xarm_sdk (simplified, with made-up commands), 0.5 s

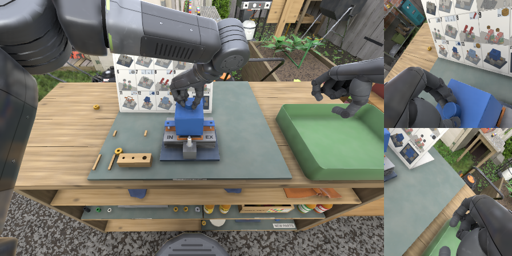R 370 -328 247, 0 0 -100, 97 26 0, 19, tips 16 23 106, 17 71 107, 7 43 74, -10 40 66, -22 39 59. L 462 6 187, 2 1 -100, -56 -83 -2, 17, tips 15 -29 124, 23 -62 126, 6 -61 125, -10 -43 56, -22 -42 51. Base. Head 0 45. Camera 71 -4 495, 68 0 -73, 0 -100 0
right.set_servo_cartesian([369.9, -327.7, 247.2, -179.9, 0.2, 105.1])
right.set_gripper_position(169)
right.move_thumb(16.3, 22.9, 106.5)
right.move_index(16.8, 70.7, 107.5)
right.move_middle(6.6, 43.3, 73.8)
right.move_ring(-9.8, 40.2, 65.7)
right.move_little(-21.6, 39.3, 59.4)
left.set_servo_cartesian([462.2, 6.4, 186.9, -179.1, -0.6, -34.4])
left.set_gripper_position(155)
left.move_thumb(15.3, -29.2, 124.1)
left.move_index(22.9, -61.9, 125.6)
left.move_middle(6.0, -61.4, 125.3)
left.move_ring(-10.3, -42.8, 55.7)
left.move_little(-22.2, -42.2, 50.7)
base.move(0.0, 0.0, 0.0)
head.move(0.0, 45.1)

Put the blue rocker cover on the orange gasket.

right.set_servo_cartesian([369.9, -327.8, 247.3, -179.9, 0.2, 105.1])
right.set_gripper_position(173)
right.move_index(16.6, 71.0, 108.2)
right.move_middle(6.6, 43.3, 73.9)
right.move_ring(-9.7, 40.3, 65.6)
right.move_little(-21.2, 39.1, 59.5)
left.set_servo_cartesian([462.2, 6.1, 170.4, -179.1, -0.6, -34.4])
left.set_gripper_position(22)
left.move_thumb(17.3, -56.2, 114.1)
left.move_index(20.6, -45.7, 119.6)
left.move_middle(5.8, -48.6, 119.9)
left.move_ring(-10.6, -42.2, 56.1)
left.move_little(-21.8, -42.3, 50.9)
base.move(0.2, 0.1, 0.0)
